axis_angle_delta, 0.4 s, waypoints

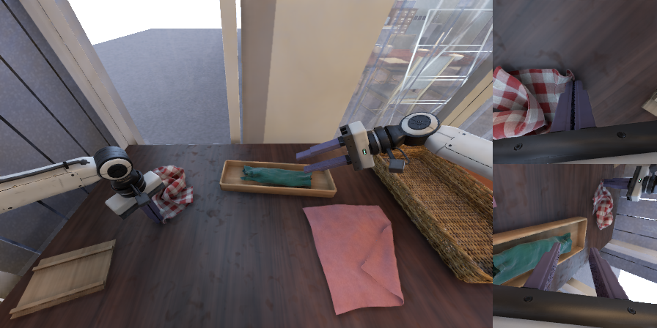R 514 -180 179, 16 81 -57, 11 55 82, 49. L 417 299 14, 0 0 -100, -84 54 0, 2. Base. Head 0 45. Camera 151 -1 532, 71 0 -70, 0 -100 0

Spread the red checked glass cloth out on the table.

right position: 0.0 0.1 0.0
left position: 0.0 0.0 1.5; rotation: -0.42 0.45 0.78 0.2; gripper: 0.5
base: 0.0 0.0 0.0
